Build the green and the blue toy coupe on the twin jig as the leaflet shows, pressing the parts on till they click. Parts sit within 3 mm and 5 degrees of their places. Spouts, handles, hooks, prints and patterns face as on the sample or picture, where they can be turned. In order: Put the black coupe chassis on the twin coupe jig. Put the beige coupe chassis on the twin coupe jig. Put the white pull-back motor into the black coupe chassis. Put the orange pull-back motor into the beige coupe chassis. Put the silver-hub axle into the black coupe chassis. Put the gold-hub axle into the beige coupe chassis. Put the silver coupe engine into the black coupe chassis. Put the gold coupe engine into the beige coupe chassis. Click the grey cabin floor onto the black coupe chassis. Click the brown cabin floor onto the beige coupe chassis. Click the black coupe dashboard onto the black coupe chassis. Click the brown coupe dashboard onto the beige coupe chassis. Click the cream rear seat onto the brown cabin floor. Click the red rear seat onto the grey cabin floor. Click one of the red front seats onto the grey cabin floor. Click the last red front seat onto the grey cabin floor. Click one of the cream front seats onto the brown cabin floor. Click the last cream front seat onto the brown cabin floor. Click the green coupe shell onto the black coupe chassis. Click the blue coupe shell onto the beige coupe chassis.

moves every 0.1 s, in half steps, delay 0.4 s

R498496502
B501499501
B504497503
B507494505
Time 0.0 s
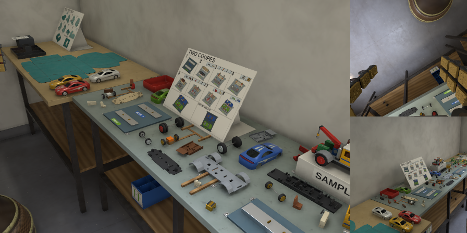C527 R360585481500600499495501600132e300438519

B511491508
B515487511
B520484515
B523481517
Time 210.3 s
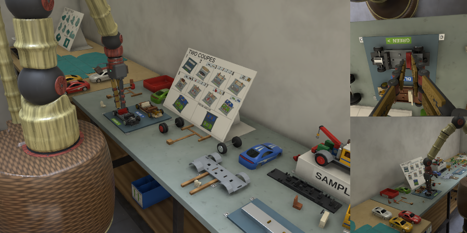C527 R447642566509599491441513580013e423493508

R612496432502506500500
R617496429502506498500
R619496427502508496500
R617498427502508496500
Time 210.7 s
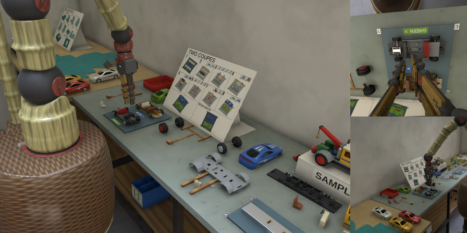C527 R461637558508599491443512581013e427489501

R617498427504510496500
R617498427504512496500
R619496427505514494500
R619496427505514494500
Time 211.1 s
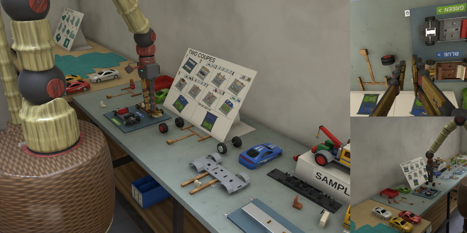C527 R481636546507599492446511583013e435488495

R617498425505514494500
R617498425505516494500
R617498427505516494500
R619498427505516494500
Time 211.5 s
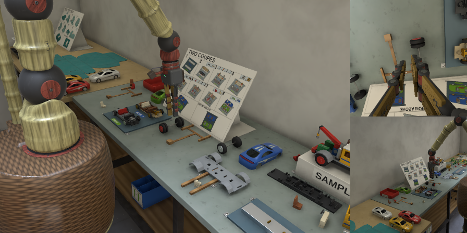C527 R508636530508600496454508588013e445489489

R621498427505516494500
R621498427505516494500
R621496429505514494500
R621496431505514494500
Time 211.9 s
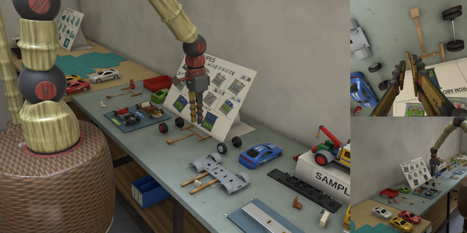C527 R531636515510600498463505593013e456492484

R620498433505512494500
R622498436505512494500
R622498438502510496500
R624496440502508496500
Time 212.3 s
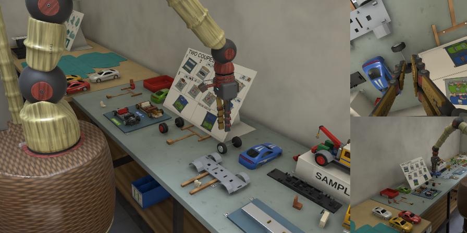C527 R555636500511599501473502596013e469497478

R625496446501506494500
R624498456501506494500
R618500469500504496500
R600512485
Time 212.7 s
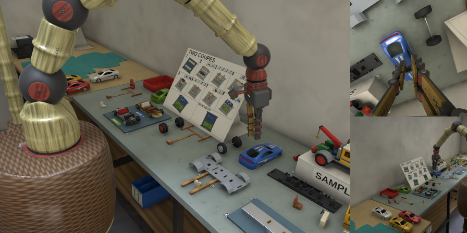C527 R580637487513599503481500598013e483506472

R576526503500502496500
R545532513
R521524512
R505512509
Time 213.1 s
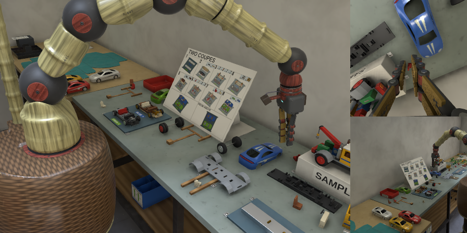C527 R604637478514599504484499599013e498519468

R500502504
hold
R498496500500500500500
hold
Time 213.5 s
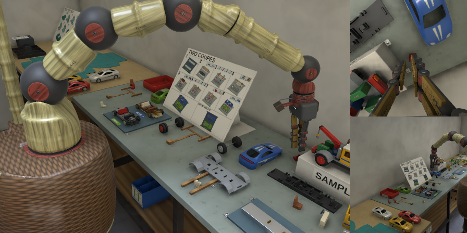C527 R613643479515599503485499599013e506530468

hold
hold
hold
R496496504
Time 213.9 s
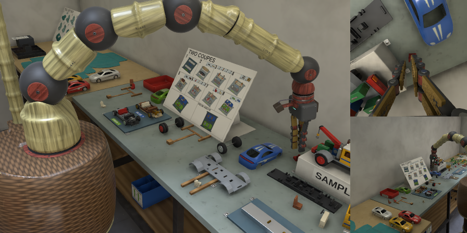C527 R613644480515599503485499599013e506531469

R494494503
hold
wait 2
R498502502500500500505
R498506502500498498500
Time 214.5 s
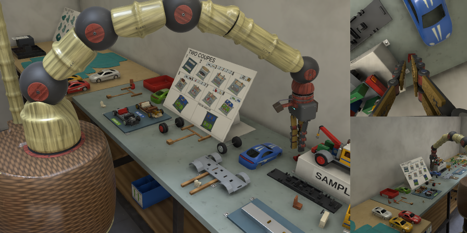C527 R613644480515599503485499599013e506531469

R498512504
R500514502
R500518502498498500500
R500520502
R500522502
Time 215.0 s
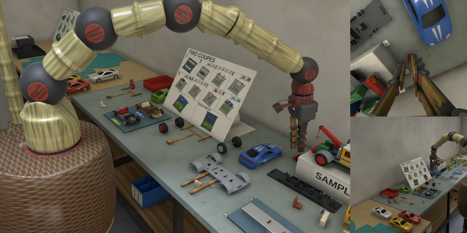C527 R613644480516599504484499599013e506531469

R500520500
R500516500
R500512500
hold
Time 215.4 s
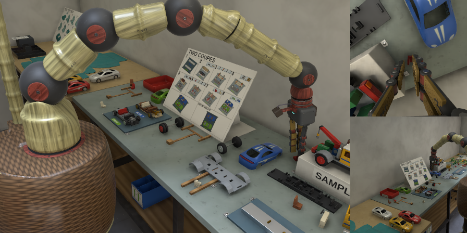C527 R613649481516599503483500599018e507534469

hold
hold
hold
hold
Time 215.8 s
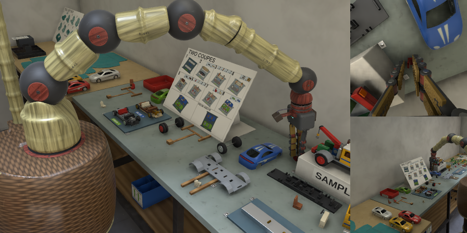C527 R614653481516599503483500599018e509537469

R496496502500500500482
hold
hold
R498496500
hold
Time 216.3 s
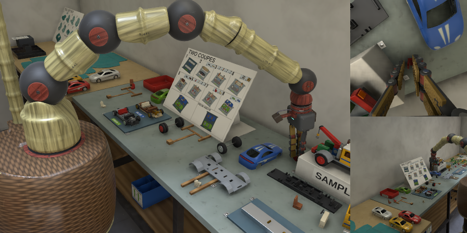C527 R614653481516599503483500599018e509537469

hold
hold
hold
hold
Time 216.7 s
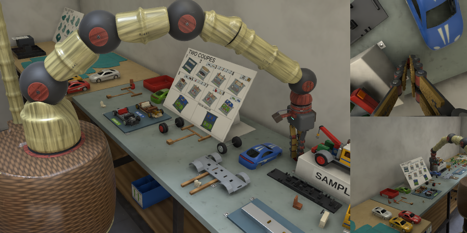C527 R614653481516599503483500599005e509537469

hold
hold
hold
R496492500
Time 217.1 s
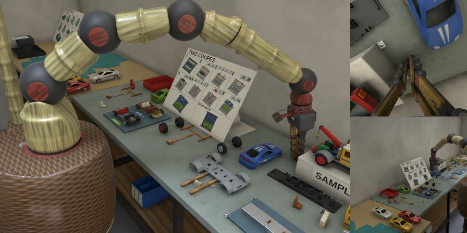C527 R614653481516599503483500599004e509537469

R496482500
R496454500
R490430501500496498500
R476414501502488498500
R457418503502476500500
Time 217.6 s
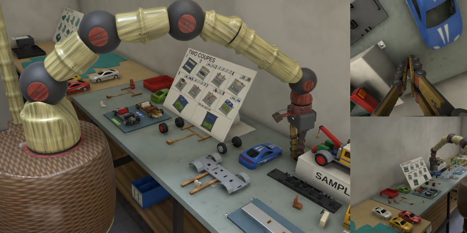C527 R614653481516599503483500599003e509537469

R434438511502462502500
R413464522502448502500
R395484534502438502500
R384490545502432502500
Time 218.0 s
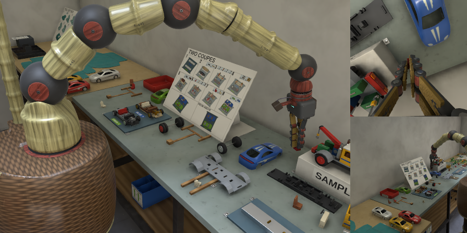C527 R611640481517598505478499597003e505528469

R379496551502428504500
R381496557502426504500
R382498559502426504500
R382498561504428504500
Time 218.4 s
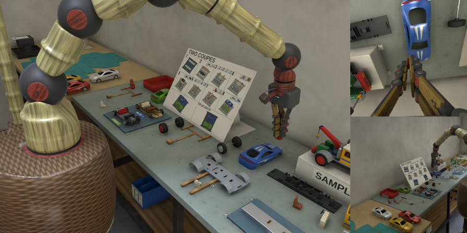C527 R594633486513598511444498583003e494515468

R382498561502428504500
R384496561502428504500
R384496563502426504500
R386498565501426506500
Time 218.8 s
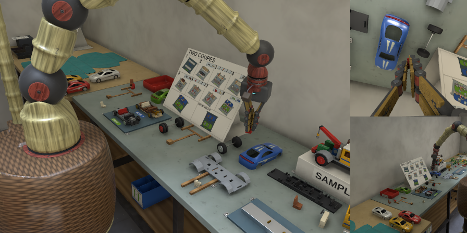C527 R571633497505599516411497546003e483505471

R386498565499428506500
R386498565500428504500
R386496565500428504500
R386498563500426504500
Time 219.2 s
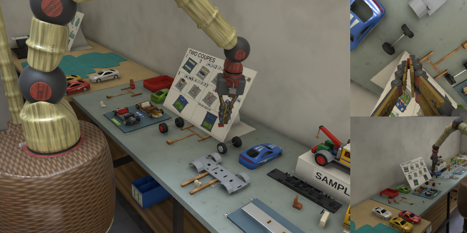C527 R548633509495599516400495498003e473499476

R388498564500428504500
R388498564500428504500
R388496564498428504500
R388496564498426504500
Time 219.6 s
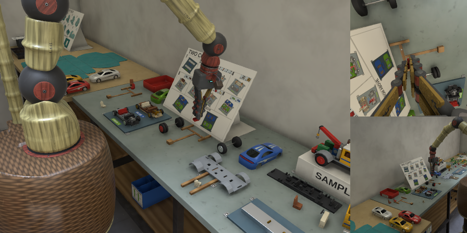C527 R526633523485598510413492451003e464496483

R388498562500428502500
R390498562500428502500
R390498560498428502500
R392496562498428502500
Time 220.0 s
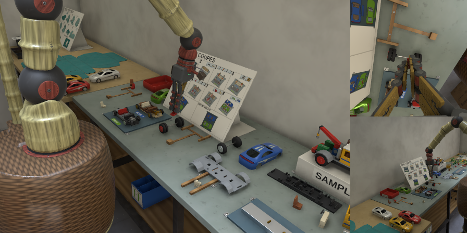C527 R504633536481598499448489415003e455493490

R392496560500430502500
R393496558500430502500
R400500551498434502500
R412508546498440502500
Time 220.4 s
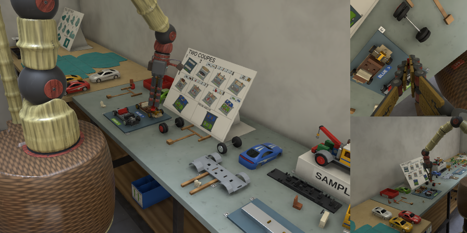C527 R482633549484598488496487401003e445492498

R432524534500454502500
R453536525502468502500
R475534511502482500500
R489520505502492500500
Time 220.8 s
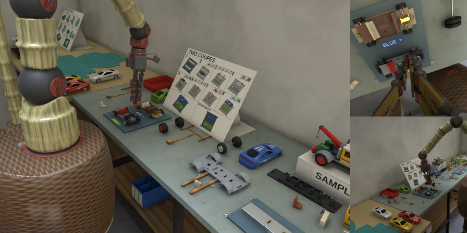C527 R461634560492598480542485410003e434492506

R496508498
hold
hold
hold
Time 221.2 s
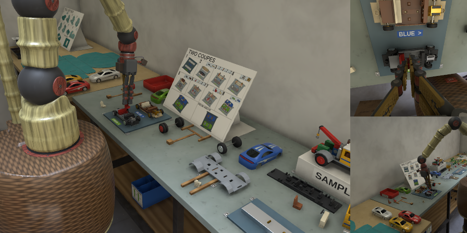C527 R453640565496598478560485421003e430495512

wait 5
R502498496
R503498494
hold
hold
hold
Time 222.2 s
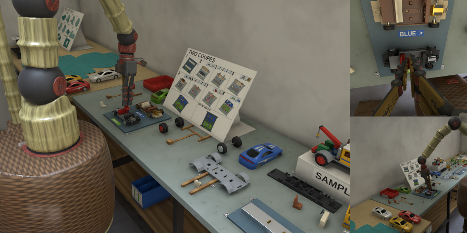C527 R452641565496598479560485421003e430496513

R500500498
R502506498500498500500
R504512496
R504516496500498498500
R502514496
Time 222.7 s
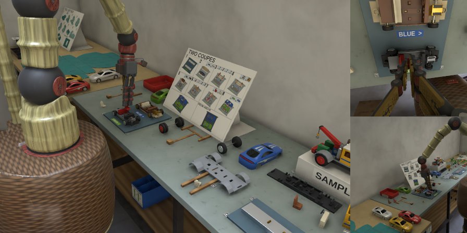C527 R453641565496598479560485421003e430496513

R500512496
R500510498
R500510498
R500508498
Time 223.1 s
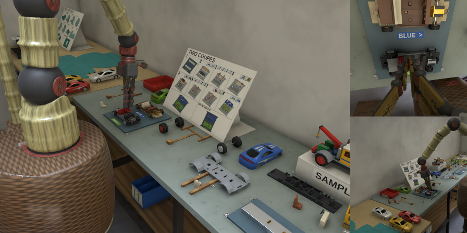C527 R453644565496598478560485422003e431497515

R500506496
hold
hold
hold
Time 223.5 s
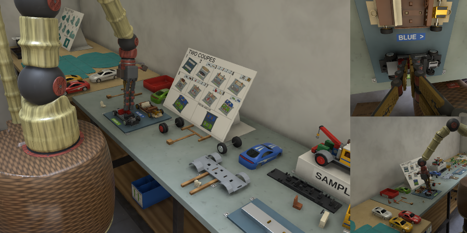C527 R454647565497598478561485422003e431499516

R500502496
R500508496
R500512496
R498514496
R501514494
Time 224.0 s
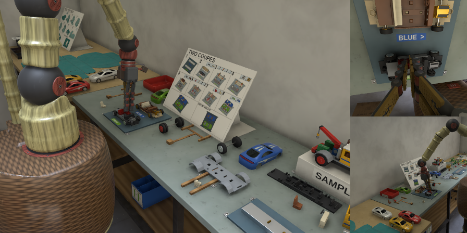C527 R454648565496598478560485422003e432499517

R500516496
R500514496
R500510496
R500506496
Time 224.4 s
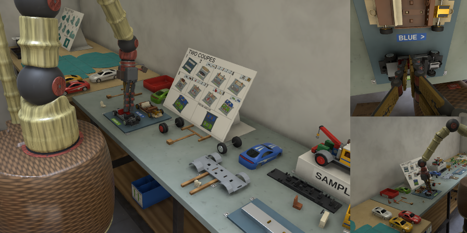C527 R453648565497598478560485422003e432500517

R500500496
R500498496
R500496498
hold
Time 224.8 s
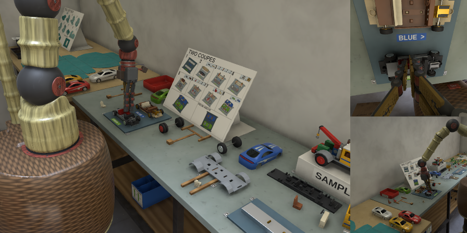C527 R453648565497598478560485422003e432500517

hold
R500496498500500500510
R500496498500500500507
hold
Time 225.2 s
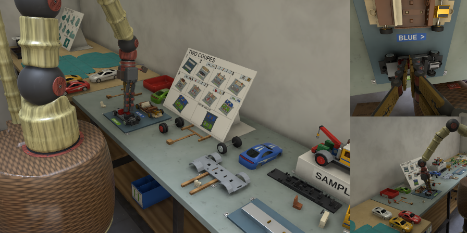C527 R453648565497598478560485422003e432500517

hold
hold
hold
R498494496
R500486496
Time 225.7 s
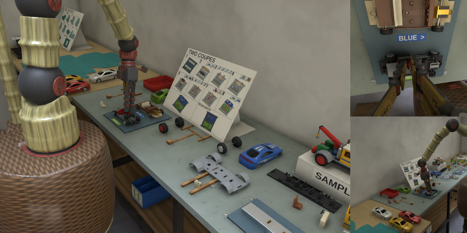C527 R454648565497598478560485422013e432499517

R500472500
R500452504
R498446520500504498500
R497452542502510498500
R496470570502518498500
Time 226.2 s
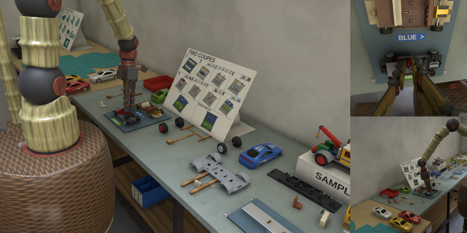C527 R454647565497598478560485422013e432499516

R495484598502526498500
R494494620502534496500
R493498632503542494500
R491498634503546492500
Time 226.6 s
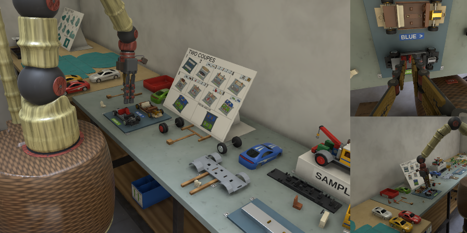C527 R453638569497598479558485420013e430496514

R491496634505550493500
R490496636505552493500
R492496636503554490500
R492498636503552490500
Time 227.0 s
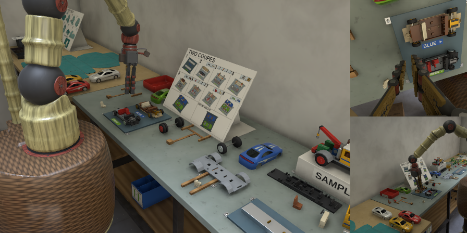C527 R453637592495598481538484409013e431503526

R492498636503548492500
R493498628503542494500
R495500614503534494500
R495510592502524496500
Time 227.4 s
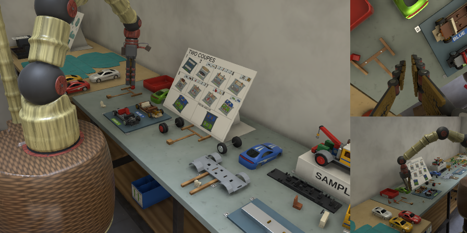C527 R451637619494598484503484401013e431516542

R497524564502516496500
R498532538502510498500
R498526516
R500512502
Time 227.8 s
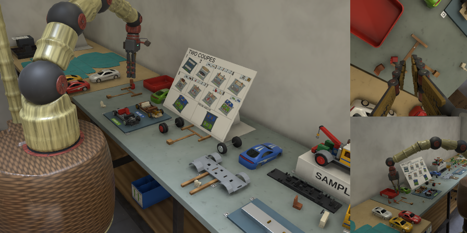C527 R450637646495599485474484405013e431535557

R498502496
hold
hold
R500498496
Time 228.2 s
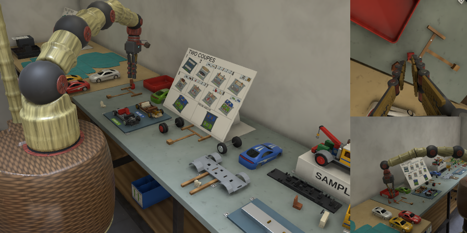C527 R449643656495599486466485407013e432550564

hold
hold
hold
R499494494
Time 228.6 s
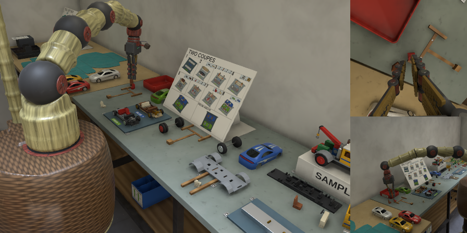C527 R449644656495599486466485407013e432550564

hold
hold
R499496494
hold
R499496494500500500505
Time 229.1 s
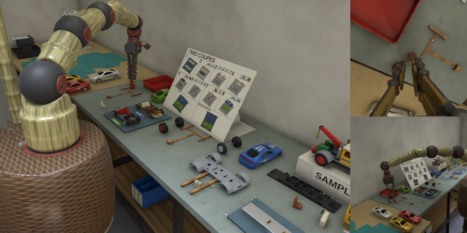C527 R449644656495599486466485407013e432550564

R501498494
R501502494
R501508492500500498500
R499512490
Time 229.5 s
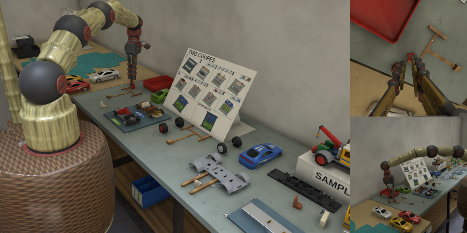C527 R449644656495599486466486407013e432550564

R499512490
R499512494
R499516494
R497520492
